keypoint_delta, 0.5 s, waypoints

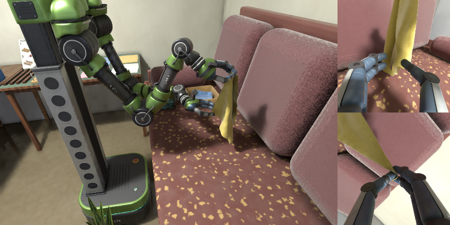R 245 339 792, 92 31 23, 5 -67 74, 0, tips 0 -4 146, 12 5 148, -12 3 147. L 196 561 850, 87 11 -47, -47 0 -88, 30, tips 0 24 145, 12 -23 147, -12 -23 146. Base. Camera 1454, -3 55 84, 100 5 0

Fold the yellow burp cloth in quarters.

R500500500t500514493i500486493m500489495 L500500500508500514493500486t500492500i500509500m500509500 B500500500
